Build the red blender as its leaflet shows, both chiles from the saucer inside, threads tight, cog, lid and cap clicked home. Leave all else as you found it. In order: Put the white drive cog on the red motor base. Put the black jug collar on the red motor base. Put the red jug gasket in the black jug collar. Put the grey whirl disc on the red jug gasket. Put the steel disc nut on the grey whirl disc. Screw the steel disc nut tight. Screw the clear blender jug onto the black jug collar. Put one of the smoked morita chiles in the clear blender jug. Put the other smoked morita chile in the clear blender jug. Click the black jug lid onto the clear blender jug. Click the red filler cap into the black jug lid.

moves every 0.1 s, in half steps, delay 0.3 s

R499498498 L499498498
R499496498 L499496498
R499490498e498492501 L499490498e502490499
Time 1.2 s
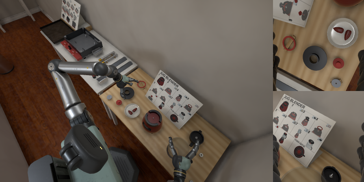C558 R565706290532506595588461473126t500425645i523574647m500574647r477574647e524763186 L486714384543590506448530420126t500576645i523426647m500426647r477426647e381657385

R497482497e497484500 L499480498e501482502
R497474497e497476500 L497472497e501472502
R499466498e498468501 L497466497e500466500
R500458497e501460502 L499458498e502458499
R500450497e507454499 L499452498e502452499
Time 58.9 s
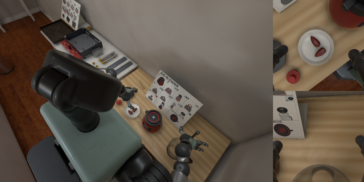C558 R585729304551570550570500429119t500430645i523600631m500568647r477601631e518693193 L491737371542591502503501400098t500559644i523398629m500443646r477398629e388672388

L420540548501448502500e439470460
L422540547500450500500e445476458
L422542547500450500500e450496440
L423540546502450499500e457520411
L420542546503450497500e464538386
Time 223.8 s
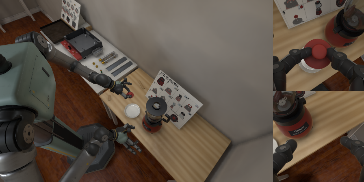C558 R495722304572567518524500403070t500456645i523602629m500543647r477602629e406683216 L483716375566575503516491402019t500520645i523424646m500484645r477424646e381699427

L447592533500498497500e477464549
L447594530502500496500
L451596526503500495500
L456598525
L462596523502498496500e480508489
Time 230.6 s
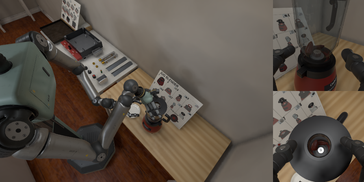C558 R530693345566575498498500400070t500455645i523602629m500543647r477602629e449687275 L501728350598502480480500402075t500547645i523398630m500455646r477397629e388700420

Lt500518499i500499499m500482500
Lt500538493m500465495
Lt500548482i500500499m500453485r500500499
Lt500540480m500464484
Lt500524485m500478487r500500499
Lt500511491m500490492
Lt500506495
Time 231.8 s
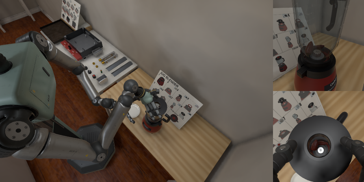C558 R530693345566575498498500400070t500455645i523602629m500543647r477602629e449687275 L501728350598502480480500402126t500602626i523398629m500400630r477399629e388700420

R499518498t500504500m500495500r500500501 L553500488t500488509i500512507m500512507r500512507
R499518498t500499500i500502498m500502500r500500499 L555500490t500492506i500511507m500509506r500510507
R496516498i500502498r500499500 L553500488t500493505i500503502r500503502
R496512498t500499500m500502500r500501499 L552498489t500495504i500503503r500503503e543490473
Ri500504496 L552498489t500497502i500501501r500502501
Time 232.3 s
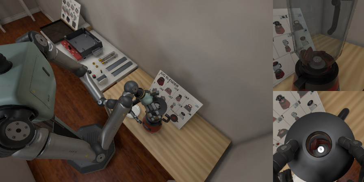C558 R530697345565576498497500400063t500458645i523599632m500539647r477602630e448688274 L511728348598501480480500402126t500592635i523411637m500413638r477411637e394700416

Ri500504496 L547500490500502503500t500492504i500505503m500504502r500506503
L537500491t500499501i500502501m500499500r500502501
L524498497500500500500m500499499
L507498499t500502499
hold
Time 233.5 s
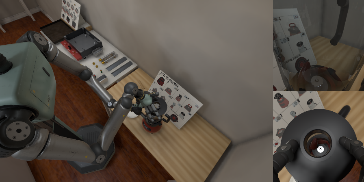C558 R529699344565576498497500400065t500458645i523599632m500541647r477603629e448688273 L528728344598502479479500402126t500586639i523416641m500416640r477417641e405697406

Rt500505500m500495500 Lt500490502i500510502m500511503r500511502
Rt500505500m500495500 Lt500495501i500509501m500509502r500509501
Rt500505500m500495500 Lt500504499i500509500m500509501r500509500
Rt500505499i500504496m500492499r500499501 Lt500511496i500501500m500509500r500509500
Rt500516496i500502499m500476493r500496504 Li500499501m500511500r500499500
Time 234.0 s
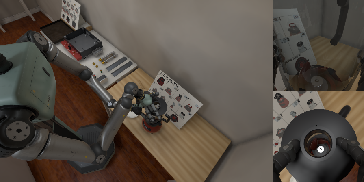C558 R529699345566576498497500400055t500462645i523598633m500535647r477603629e448688273 L528728344598502479479500402126t500573644i523429646m500428646r477430646e405697406

Rt500525492i500498501m500462485r500494505 Lt500484506i500506502m500502501r500503501
Rt500527491i500495504m500458482r500494505 Lt500471509i500514503m500509503r500511503
Rt500528491i500494505m500457482r500494505 Lt500462508i500519503m500515504r500517503
Ri500493505r500494505 Lt500468506i500521503m500520504r500519503
Rr500493505
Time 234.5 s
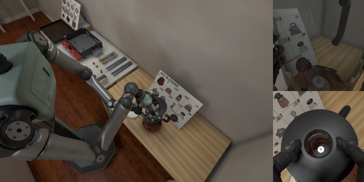C558 R530699345565576498497500400049t500465644i523598633m500532646r477600632e448688273 L528728345598502480480500402125t500579643i523433647m500436646r477436647e406697406

Ri500496502 Lt500471505
Ri500495503 Lm500520503
Ri500494503r500496502
Ri500494503m500458482r500496503
Ri500495502r500495503
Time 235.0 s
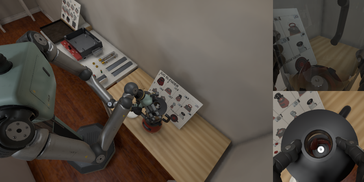C558 R530699344566576498497500400048t500466644i523589640m500532646r477590639e448688273 L528728344598502480479500402119t500572645i523434647m500435647r477436647e405697406

Ri500495502r500497502
Ri500496502r500500499
Rr500500499
Ri500498501r500499500
Rr500495502
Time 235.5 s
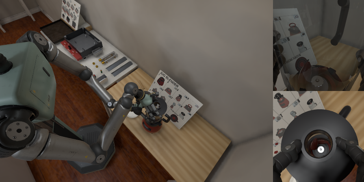C558 R530699344566576498497500400048t500466644i523581644m500532646r477584643e448688273 L528728344598502480480500402119t500572645i523434647m500435647r477436647e405697406

hold
Rr500495502 Lt500472506i500522503r500520503
R496494501 L498500501
R496492501 L498502501
R497488500 L497504500
R497486500 L497506500
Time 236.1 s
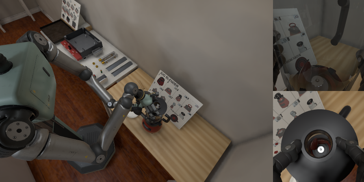C558 R529699344565576498497500400048t500466644i523578645m500532646r477579644e448688273 L528728344598502480480500402120t500572645i523434647m500435647r477436647e405697406

R497484500 L497508500
R496482501
R496478501 L496510501
hold
Lt500473506i500522503
hold
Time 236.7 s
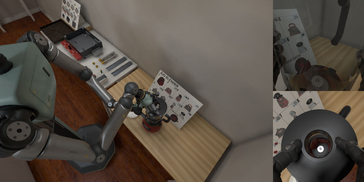C558 R530699344565576498497500400048t500466644i523578645m500532646r477578645e448688273 L528728344598501479479500402120t500573645i523434647m500435647r477437647e405697405

hold
R494482502 L496516501
R494480502 L496520501
Lt500467506i500518502m500516502r500516502
R494480500 L496522501
R493498501t500523492m500467484 L496520498
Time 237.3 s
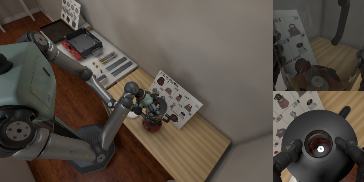C558 R530698344565576498497500400048t500466644i523578645m500532647r477578645e448688274 L528728344598501479479500402120t500573645i523434647m500435647r477437647e406697405

Rt500516495m500488497 L496520501
Rt500489506i500525484m500518512r500524484
Rt500492505m500514511
R499502498500500500500t500497504m500511509r500519487
Rt500480504m500501503
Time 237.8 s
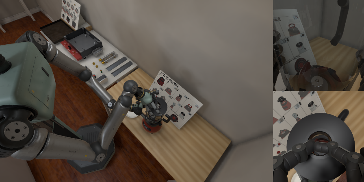C558 R529695345566575499497500400000t500488640i523579645m500500636r477579644e449687274 L528729344598500479479500402119t500572645i523434647m500435647r477436647e406697404

R500500500t500465501m500496501 L500500500500500500500
Rt500471499m500495500
Rt500485498m500494500
Rt500500498
hold
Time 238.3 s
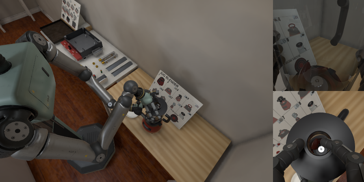C558 R529695345566575499497500400031t500461647i523602629m500510647r477602629e448688274 L528729344598501479479500402120t500572645i523433647m500435647r477436647e406697405

Rt500505500m500498500
Rt500505500
Rt500505500
Rt500505500
Rt500505500
Rt500505500
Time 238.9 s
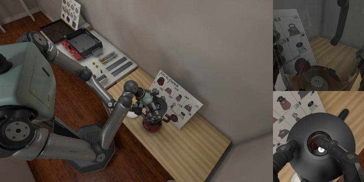C558 R529695345566575499497500400030t500457645i523602629m500505647r477602629e448688274 L528729344598501479479500402119t500572645i523434647m500435647r477436647e406697405

Rt500505500
Rt500505500
Rt500505500
Rt500505500
Rt500505500
Rt500505500
Rt500505500
Rt500505500
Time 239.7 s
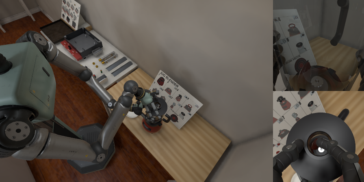C558 R530695345566575498497500400019t500467645i523602629m500504647r477602629e448688274 L528729344598501479479500402119t500572645i523434647m500435647r477436647e406697405

Rt500505500
Rt500505500
Rt500505500
Rt500503500
Rt500511496i500497502m500484491r500498502
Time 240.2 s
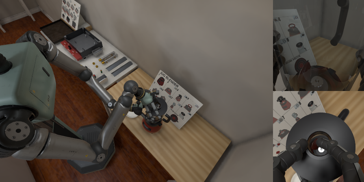C558 R530695345566575498497500400012t500475645i523602629m500504647r477602629e448688274 L528729344598501479479500402119t500572645i523434647m500435647r477436647e406697405

Rt500520491i500495505m500471481r500496504
Rt500526487i500494505m500467474r500494505
Rt500520491i500494505m500478484r500494505
Rt500512495i500494505m500487491r500494505
Rt500498502i500506495m500512506r500506495
Ri500508493m500512505r500507494
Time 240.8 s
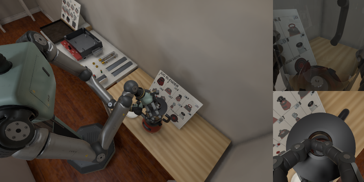C558 R530695345566575498497500400000t500482643i523598633m500494641r477599632e448688274 L528729344598501479479500402119t500572645i523434647m500435647r477436647e406697405

Rt500499501
Rt500501501
Rt500503500
Rm500500501
Rt500504500m500499500
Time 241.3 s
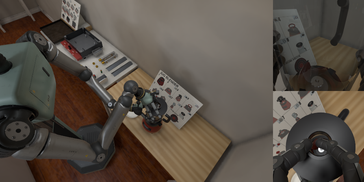C558 R529695345566575498497500400005t500481645i523599632m500504646r477602630e448688274 L528729344598501479479500402119t500572645i523434647m500435647r477436647e406697405

Rm500507500
R499494498t500498500m500510500
R497490497t500494500m500513500
Rt500491500m500512500
R497496500t500489500m500512500
Rt500488500m500512500
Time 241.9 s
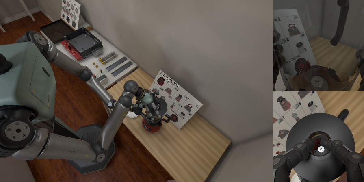C558 R530694344566575498497500400011t500484645i523599632m500512647r477603629e448688274 L528729344598501479479500402119t500572645i523434647m500435647r477436647e406697405

Rt500488500m500512500
Rt500488500m500511500
Rt500489500m500510500
hold
Rt500496500
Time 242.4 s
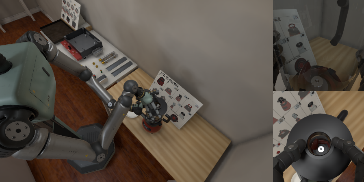C558 R529694344566575499497500400040t500470645i523599632m500529647r477603629e449687274 L528729344598501479479500402119t500572645i523434647m500435647r477436647e406697405

hold
R497502500
R497506500
R500510500
R500514500
R497516500
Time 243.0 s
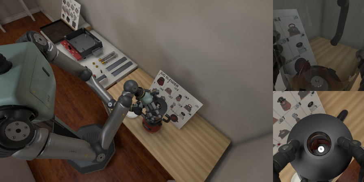C558 R529694344566575498497500400060t500460645i523599632m500538647r477603629e448688274 L528729344598501479479500402119t500572645i523434647m500435647r477436647e406697405

R497514500
R497512500
R497510500
R498510501
R498508501
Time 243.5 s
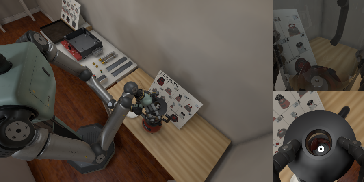C558 R529698344566575498497500400060t500460645i523599632m500538647r477603629e448688273 L528729344598501479479500402119t500572645i523434647m500435647r477436647e406697405

R499512498t500499500
R499516498
R499520498498500501500
R500524500
R499528498
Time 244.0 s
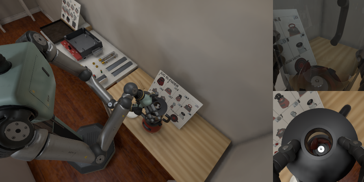C558 R529699344566575499497501400060t500461645i523599632m500539646r477603629e448688272 L528729344598501479479500402119t500572645i523434647m500435647r477436647e406697404

R499532498t500498501m500499501
R499536498
R499540498
R500546497t500497501m500498502
R500548497
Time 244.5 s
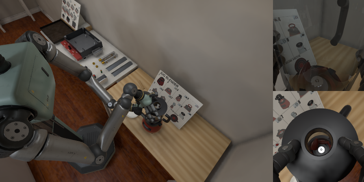C558 R529699345567574499497501400061t500461645i523599632m500540646r477603629e448687271 L528729344598501479479500402119t500572645i523433647m500435647r477436647e406697404

R500550497t500496501m500497502
hold
Rt500495501m500496502
hold
hold
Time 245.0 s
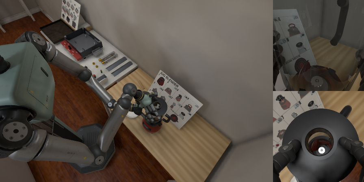C558 R529699345568573499498501400061t500462645i523599632m500540646r477603629e449687271 L528729344598501479479500402119t500572645i523433646m500434647r477436647e406697404

R500552497t500494501m500496503
hold
R500554497m500495503
R500556497t500494501
hold
hold
R500556500
hold
Ri500504496
Rt500494501
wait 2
